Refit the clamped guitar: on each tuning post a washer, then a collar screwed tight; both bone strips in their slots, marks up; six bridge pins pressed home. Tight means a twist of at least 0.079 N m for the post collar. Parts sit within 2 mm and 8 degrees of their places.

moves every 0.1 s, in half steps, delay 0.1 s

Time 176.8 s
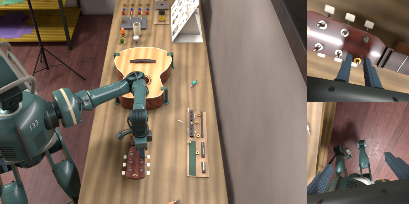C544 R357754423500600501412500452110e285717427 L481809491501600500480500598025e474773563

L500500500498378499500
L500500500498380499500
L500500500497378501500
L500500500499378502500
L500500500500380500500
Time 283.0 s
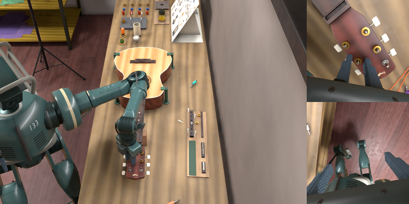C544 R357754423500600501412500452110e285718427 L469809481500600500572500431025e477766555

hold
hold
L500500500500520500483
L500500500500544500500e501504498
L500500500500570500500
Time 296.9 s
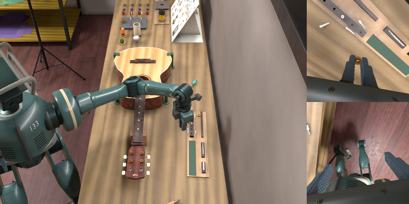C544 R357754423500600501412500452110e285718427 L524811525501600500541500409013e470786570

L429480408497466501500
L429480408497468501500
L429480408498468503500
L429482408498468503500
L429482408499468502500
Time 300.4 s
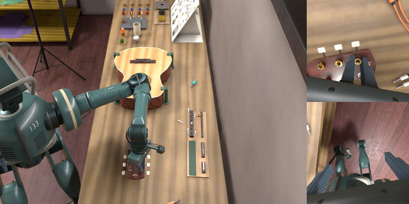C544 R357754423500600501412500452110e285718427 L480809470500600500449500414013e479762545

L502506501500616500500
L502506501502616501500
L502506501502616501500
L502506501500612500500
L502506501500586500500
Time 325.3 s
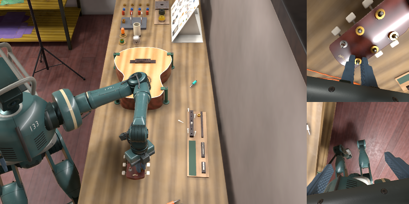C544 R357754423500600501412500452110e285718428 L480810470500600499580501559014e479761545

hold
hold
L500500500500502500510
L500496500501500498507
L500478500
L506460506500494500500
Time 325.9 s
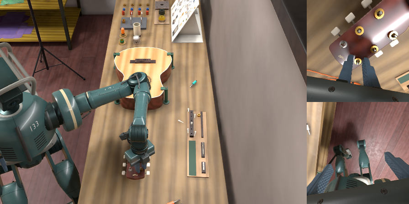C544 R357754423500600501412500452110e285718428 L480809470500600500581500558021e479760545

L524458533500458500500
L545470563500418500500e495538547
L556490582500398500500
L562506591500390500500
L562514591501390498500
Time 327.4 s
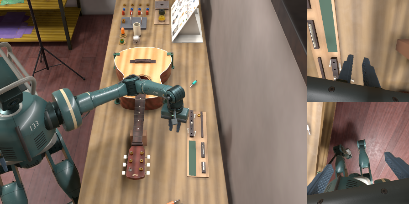C544 R357754423500600501412500452110e285718427 L517810524499600500402499521021e468786572

L562520588501392498500
L562520588502392497500
L562518588502392497500
L561518585502394497500
L559520582501400496500
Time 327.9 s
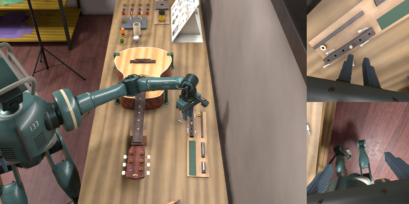C544 R357754423500600501412500452110e285718428 L534815548499600500429499430021e468787572

L549520571501412496500
L537520550501434498500
L523516527501458498500
L512510510501480498500
L505502503501494498500
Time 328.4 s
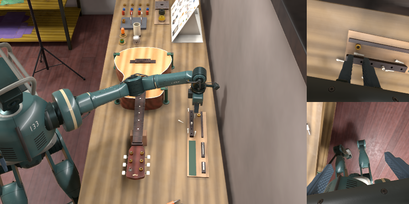C544 R357754423500600501412500452110e285718428 L545821564499600500492500400021e472783567

hold
hold
hold
L501502498
L504514498
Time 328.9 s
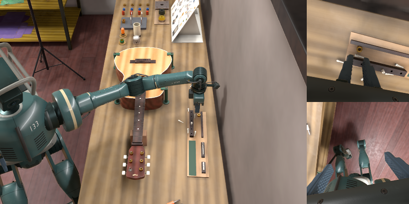C544 R357754423500600501412500452110e285718428 L545821565500600500495500400021e472782567

L508526498
L510534499
L508536498500502500500
L503530499
L500522500
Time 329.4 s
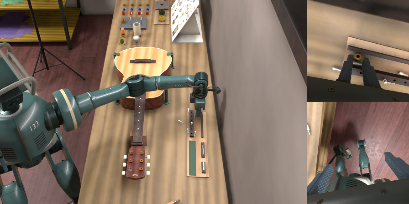C544 R357754423500600501412500452110e285718428 L547828564500600500494500400021e472782566

L500512500
hold
hold
hold
L500500500500500500487
hold
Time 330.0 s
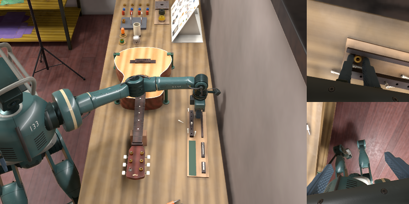C544 R357754423500600501412500452110e285718428 L547831564500600500494500400021e472783566

hold
hold
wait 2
L500480500
L498458496500498500500
L485438479500492500500
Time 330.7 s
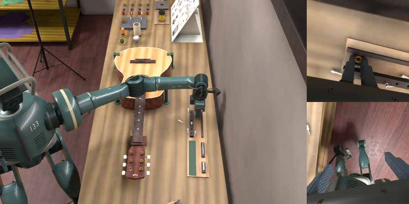C544 R357754423500600501412500452110e285718428 L547829564500600500494500400013e472782566

L469434460500484500500
L450448441500478500500
L437466425500474500500
L430478416499474502500
L430480416497474501500e484510521
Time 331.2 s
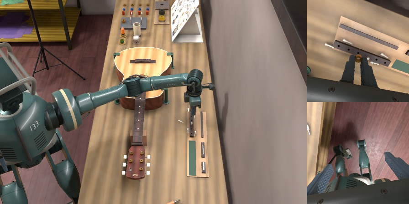C544 R357754423500600501412500452110e285718428 L538815552501600501509501400013e469787571

L429480415499474502500e486488522
L429480415499474502500e492476516
L430480414499474502500e498480506
L430480414499474502500e505484496
L430480414498474503500e508484491
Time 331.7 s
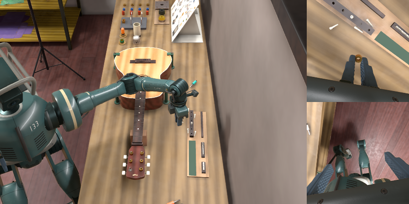C544 R357754423500600501412500452110e285718428 L519809530501600501532500405013e466786575

L430480414498474503500e515478484
L429482411499472502500
L429484411499474502500
L430484414497474501500
L430488414498474503500
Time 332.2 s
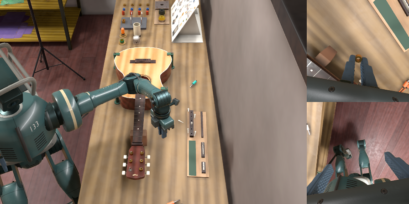C544 R357754423500600501412500452110e285719428 L500804508501600500554500416013e471781569

L428490412498474503500
L428494412499474502500e523464446
L428496412499474502500e520454444
L432498415499476502500e516436443
L437498421499476502500e510434444
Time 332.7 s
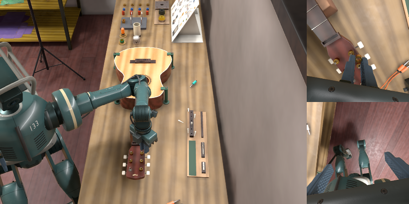C544 R357754423500600500412500452110e285718427 L482801485500600500573500431013e477772556

L442500431499478502500e503436447
L458506451499484502500
L475510469497490501500
L488510485
L496504495500498500500
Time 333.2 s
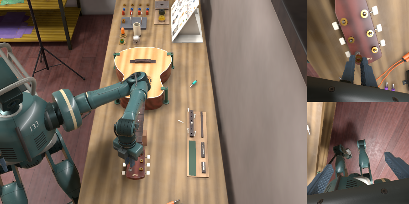C544 R357754423500600501412500452110e285718428 L469802470500600500583500445013e478759544

hold
hold
L501508498
L499518497
L498524499
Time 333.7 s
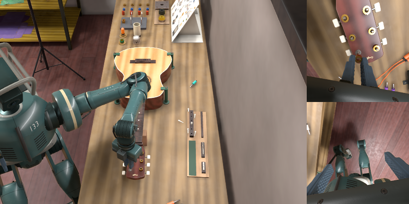C544 R357754423500600501412500452110e285718428 L468803470500600500584500445013e478759543

L500522500
L502520501
L500518500
L500512500
hold
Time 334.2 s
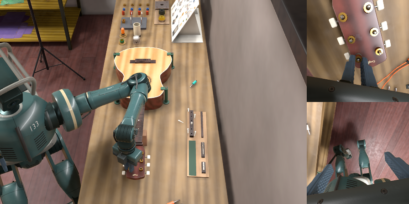C544 R357754423500600501412500452110e285718428 L468808469500600500584500445013e479760544

hold
L499504502500546500500
L498504503500594500504
L498504503500614500500e502512504
L497504505500614500500
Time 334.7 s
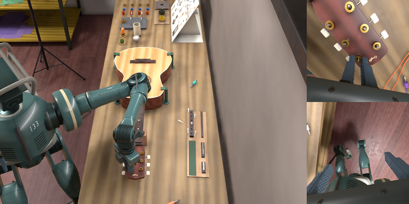C544 R357754423500600501412500452110e285718428 L468809470500600500562500421013e479760544

L498504506500614500500
L499504504500616500500
L501504506500616500500
L501504506500616500500
L503504507500616500500
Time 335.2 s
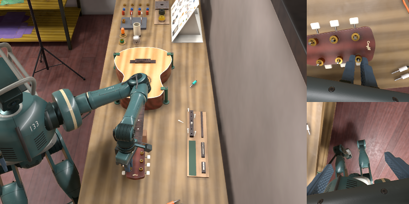C544 R357754423500600501412500452110e285718428 L468809471500600500464500407013e479762545

L504504505500616500500
L504504505502614501500
L505504503502614501500
L505504503501616498500e502508501
L506504502501616498500
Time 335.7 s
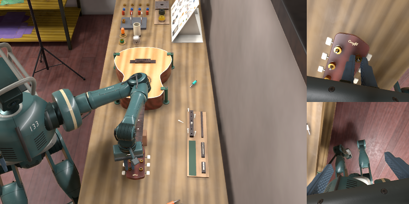C544 R357754423500600501412500452110e285718428 L469809471500600499400500494013e479762546

L506504502503616499500
L504504501503616499500
L506504499501616498500
L506504499500614500500
L504504498501614498500
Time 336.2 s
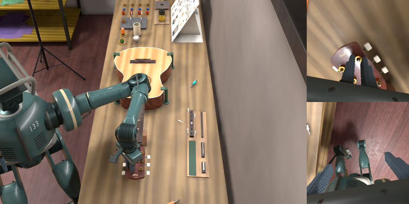C544 R357754423500600501412500452110e285718427 L470809471500600499445500584013e479762546

L504504498501614498500
L502504497501614498500
L502504497500616500500
L501504496500616500500
L499504497501616498500
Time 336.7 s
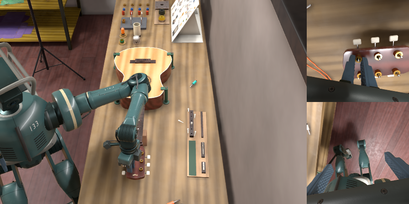C544 R357754423500600501412500452110e285718427 L470809470499600500544501590013e479761545

L499504497501616498500
L498504499500606500500
L498502499500570500500
hold
hold
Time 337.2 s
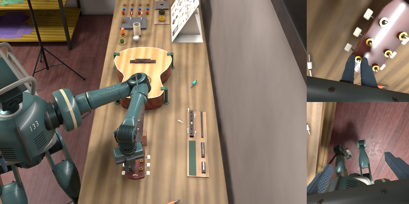C544 R357754423500600501412500452110e285718427 L469809469500600500596500528013e479760544

hold
L502502501500482500512
L502502501500458500500
L500502500500424500500e501504498
L500500500500396500500
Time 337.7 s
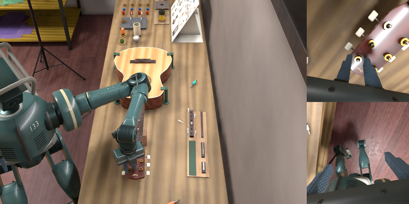C544 R357754423500600501412500452110e285718428 L469809469500600500588500547025e479760544

L500500500500382500500
L500498500500378500500
L499500502500378500500e499498502
L499500502500378500500
L499500502500378500500
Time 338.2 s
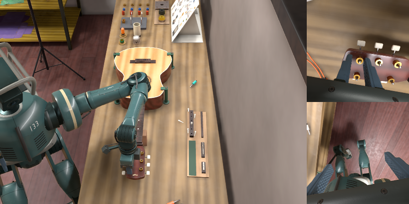C544 R357754423500600501412500452110e285718427 L469809469500600500511500599025e479760544

L500498500500380500500
L500500500500378500500e500500500
L500500500500378500500
L499500502500380500500
L499498502500378500500
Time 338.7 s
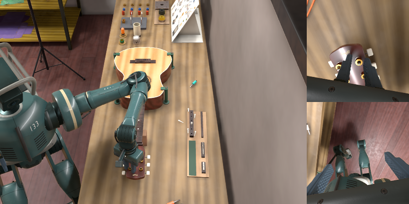C544 R357754423500600501412500452110e285718428 L469809470500600500410500544025e478759544

L499500502500378500500e499498502
L500500500500378500500
L502500501500378500500
L500498500500378500500
L499500502500378500500e499496502
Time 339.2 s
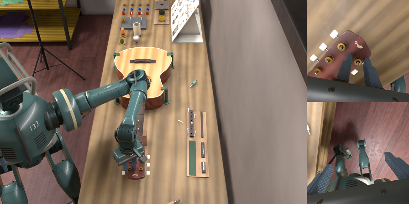C544 R357754423500600501412500452110e285718428 L469809470500600500420500440025e478757545

L499500502500378500500
L500500500500378500500
L500500500500380500500e497492498
L500500500500378500500
L499500502500378500500e497494501
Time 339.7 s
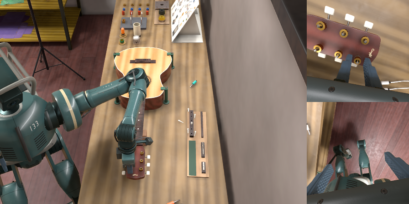C544 R357754423500600501412500452110e285718427 L469809470500600500518500402025e477755545

L499498502500378500500
L499500502500388500500e498494499
L500500500500428500500
L502500501502472501500
hold
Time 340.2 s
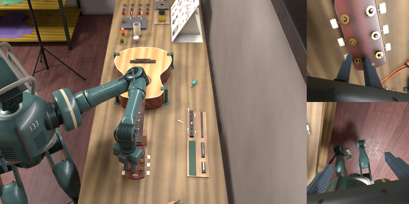C544 R357754423500600501412500452110e285718428 L469809471500600500587500451025e476753545

L500500500500500500500
hold
L500500500500504500483
L500500500500520500500
L500500500500542500500
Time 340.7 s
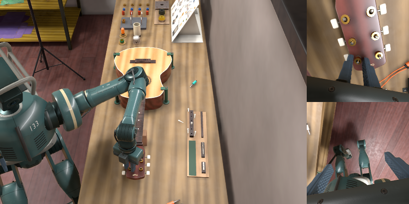C544 R357754423500600501412500452110e285718427 L469808471500600500586500449016e476753545

L500500500500572500500
L500500500500598500500e503512499
L500500500500612500495
L500500500500614500504
L500500500500614500500
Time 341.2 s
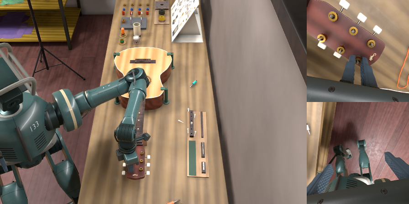C544 R357754423500600501412500452110e285718428 L469809470500600500525500403013e477755545

L500500500500614500500e504512501
L500500500500614500500
L499500502500616500500
L499500502500616500500
L499500502500614500500e503510499
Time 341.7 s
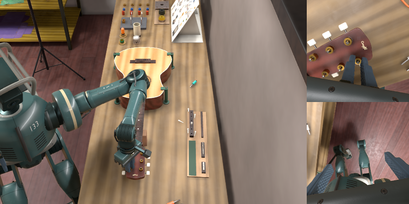C544 R357754423500600501412500452110e285718428 L469809470500600500437500423013e477757545

L501500503500614500500
L501500503500614500500
L501500503500614500500
L501500503500612500500e503510499
L501500503500612500500
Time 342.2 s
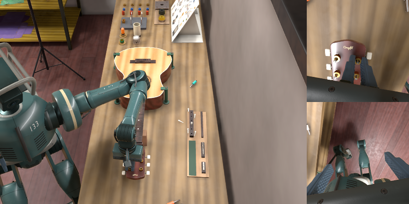C544 R357754423500600501412500452110e285718428 L469809470500600499401500516013e478758545

L501500503500614500500
L502500501501616498500
L502500501503614499500e503506499
L503500502502612501500
L503500502500612500500
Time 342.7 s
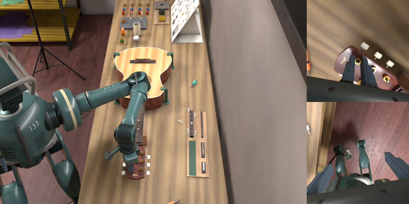C544 R357754423500600501412500452110e285718427 L469809470500600500474500597013e478760545

L503500502501614498500
L502500501501614498500e502506497
L502500501501614498500
L502500501500608500500
L502500501500582500500
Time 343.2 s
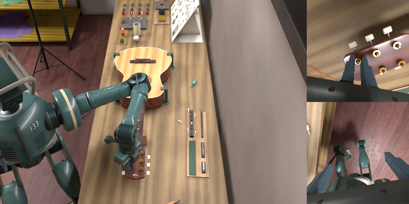C544 R357754423500600501412500452110e285718427 L469809470500600500570500572013e479761545

L502500501500556500500
L502500501500542500500
L502500501500538500500
L502500501500538500500
L502500501500534500500
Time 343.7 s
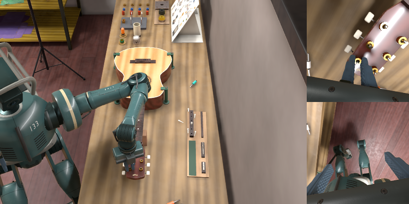C544 R357754423500600501412500452110e285718427 L469809471500600500595500531013e479761545

L502500501500522500500
hold
hold
L502500501500478500513e501506498
L502500501500454500500
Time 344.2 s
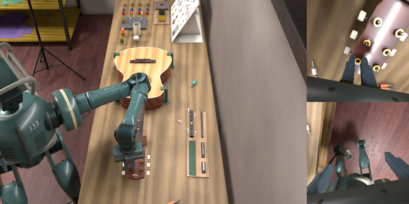C544 R357754423500600501412500452110e285718427 L469809471500600500598500518013e479761545

L501500498500422500500
L499500497500396500500
L500500500500382500500
L499500502500378500500e499498502
L500500500500378500500
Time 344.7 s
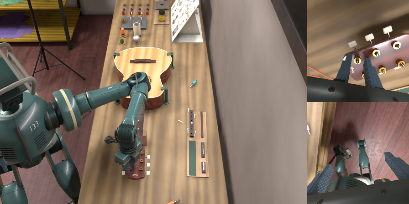C544 R357754423500600501412500452110e285718428 L469809471500600500552500586026e479760545

L500500500500378500500
L500500500500380500500e500500500
L500500500500378500500
L500500500500378500500
L498500499500378500500
